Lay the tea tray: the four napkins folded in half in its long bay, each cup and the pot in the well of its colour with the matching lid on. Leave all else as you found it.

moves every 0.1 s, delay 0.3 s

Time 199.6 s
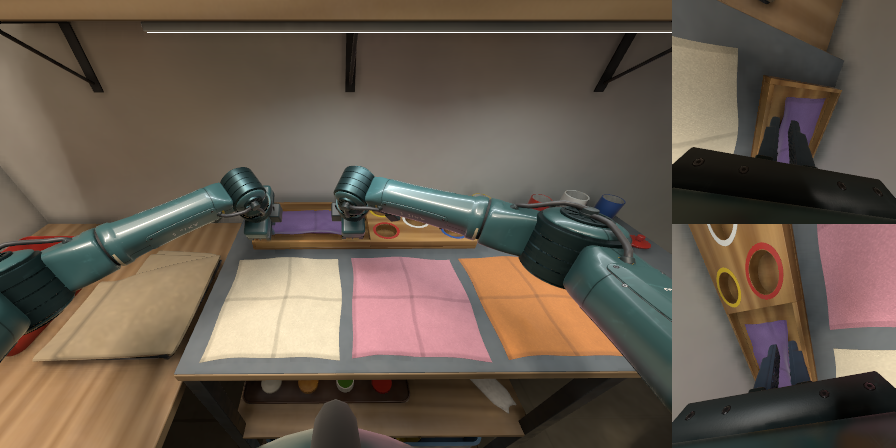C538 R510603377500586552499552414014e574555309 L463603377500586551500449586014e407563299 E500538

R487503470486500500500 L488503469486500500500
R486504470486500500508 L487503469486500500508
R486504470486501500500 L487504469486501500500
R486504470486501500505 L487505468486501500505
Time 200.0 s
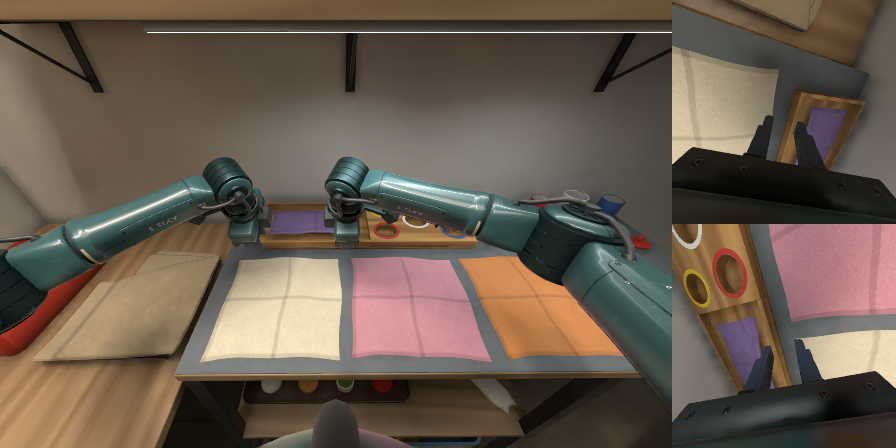C538 R506603364500594534499534406031e572555309 L458603364500594534500466594031e401561296 E500538

R488505470487500501500e492501501 L488505468486500500500
R490506471488500501500e495503500 L490506469488500500500
R494511474491500500500 L494511472490500500500
R496517477493500500500 L497517475492500500500
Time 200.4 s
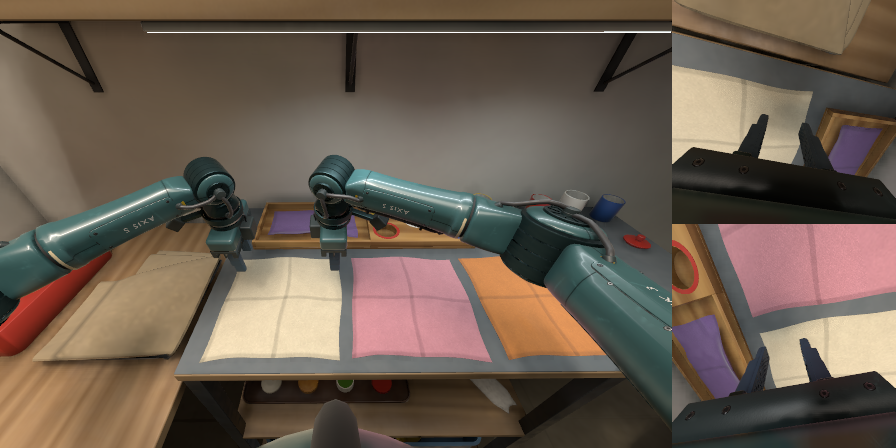C538 R500605350500599513499513401044e568556310 L453605350500599513501487599043e397561292 E500538

R498518483495500500500 L498518481495500500500
R499517488497500500500 L499516487497500500500
R499512493498500500500 L499512492498500500500
R500509495 L500509495
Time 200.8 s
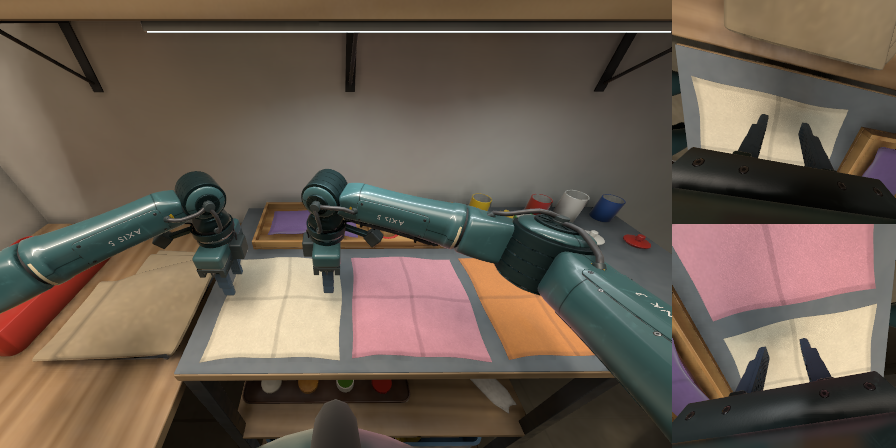C538 R498610341500600503498503400044e567559309 L451610340500600502501498600043e394563289 E500538

L500505497
hold
R500500500
hold
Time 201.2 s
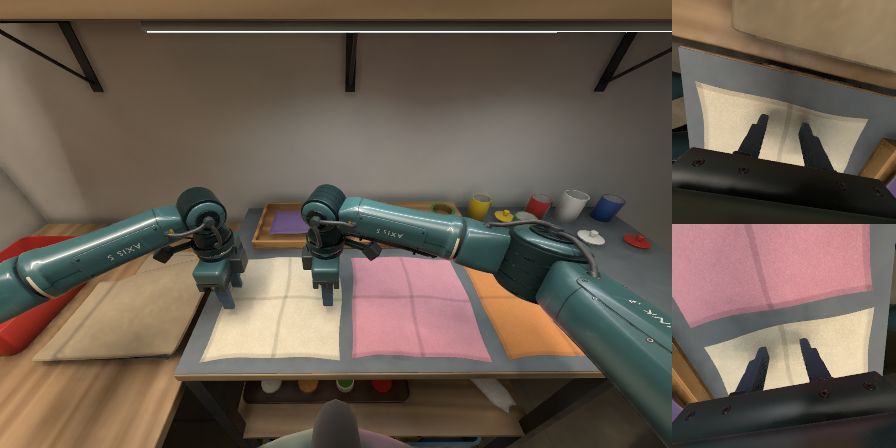C538 R497615338500600500499500400044e567562308 L450615336500600500501500600043e393565287 E500538

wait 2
R500503500 L500503501
R500506500 L500505501
R500507500 L500507500
R500506500 L500506500
R500506499 L500506501
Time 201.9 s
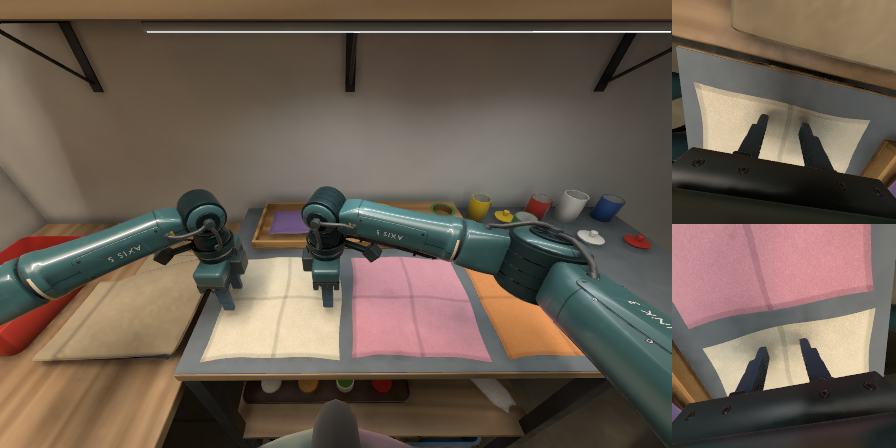C538 R498617338500600500498500400044e567563308 L450617336500600500501500600043e393565287 E500538

R500506499 L500507501
R500506500 L500507500
R500506500 L500506500
R500505500
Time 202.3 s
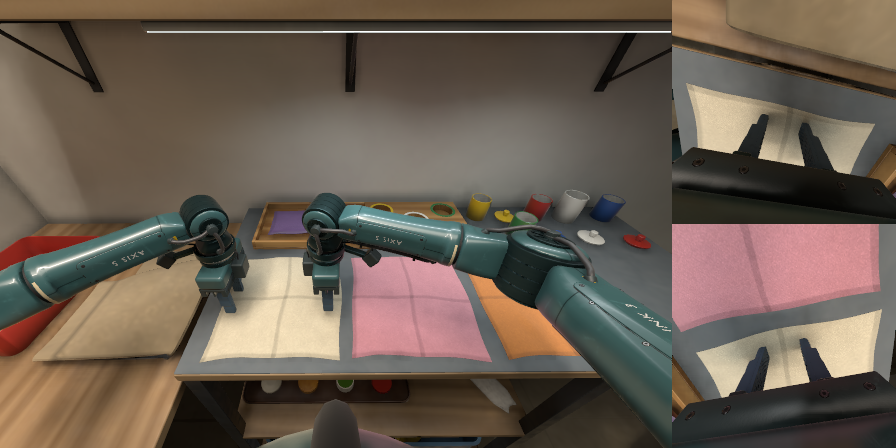C538 R497619337500600500499500400044e567564308 L450619337500600500501500600043e393566287 E500538

L500506500499500500500
hold
hold
R500505500500500500496 L500506500499500500496
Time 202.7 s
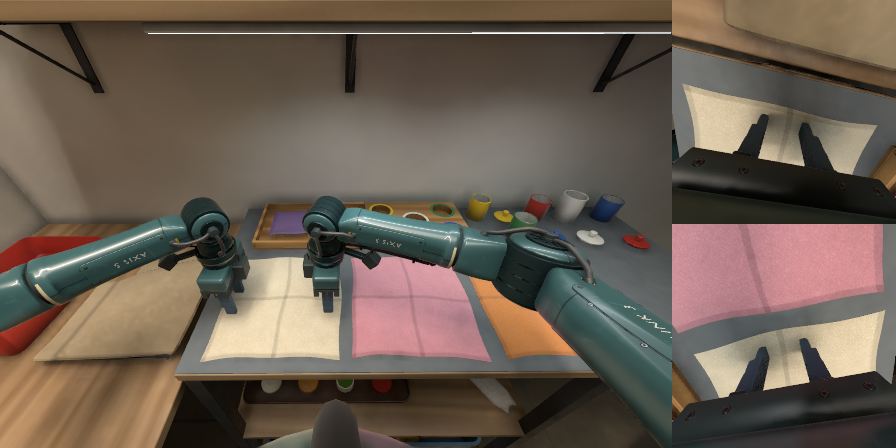C538 R497620338499600501498501400044e567565308 L450620337500600500501500600043e393567287 E500538

hold
hold
R500505501
R500505501500500500494 L500506499499500500494
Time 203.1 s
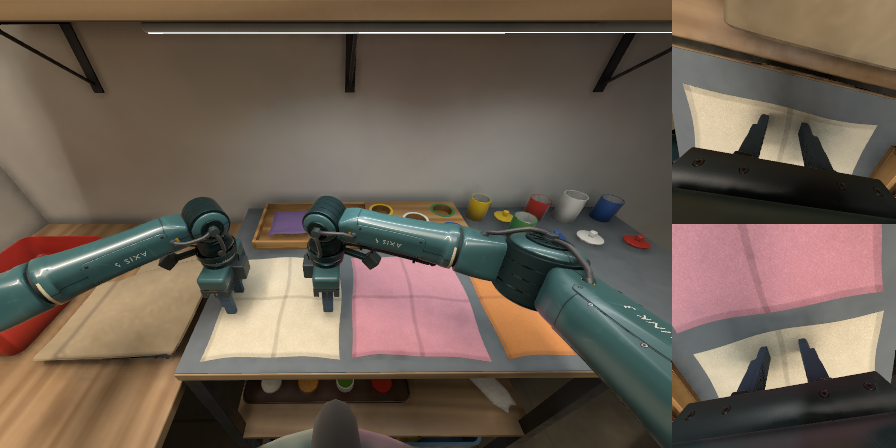C538 R497620338499600501499501400040e567565308 L450620337500600500501500600040e393567288 E500538

hold
hold
hold
R500505501500500500495 L500506500499500500495
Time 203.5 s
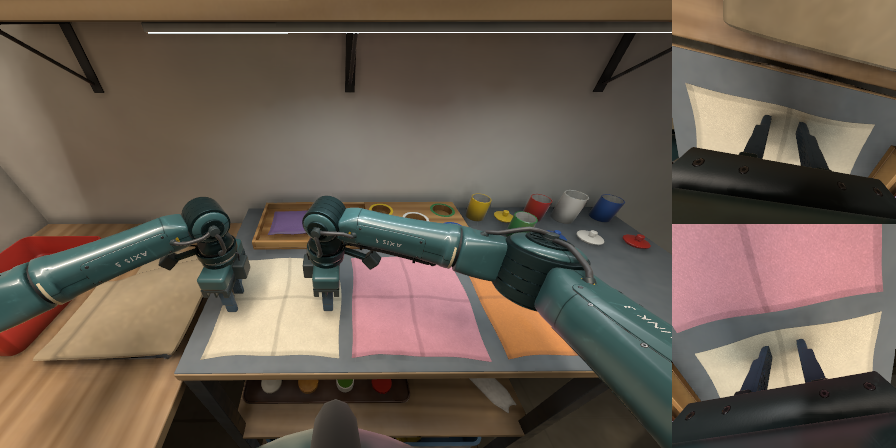C538 R497620338499600501499500400035e567565308 L450620337500600500501500600035e393567288 E500538

hold
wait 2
R500505501500500500495 L499506499499500500495
hold
hold
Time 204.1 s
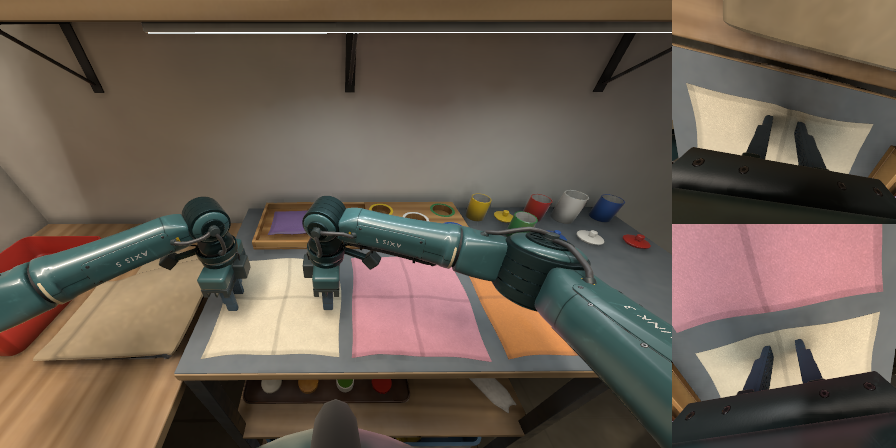C538 R497620338499600501499501400031e567565308 L450620338500600500501500600031e393567288 E500538

hold
R500505501500500499494 L499506499499500500494
hold
hold
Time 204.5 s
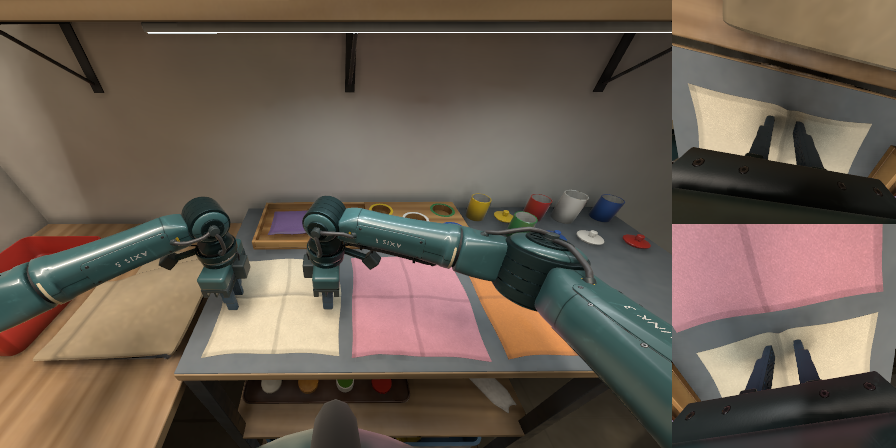C538 R497620338499600501499501400027e567565308 L450620338500600500501500600027e393567288 E500538

hold
R501505501500500500495 L499506499499500500495
hold
hold
hold
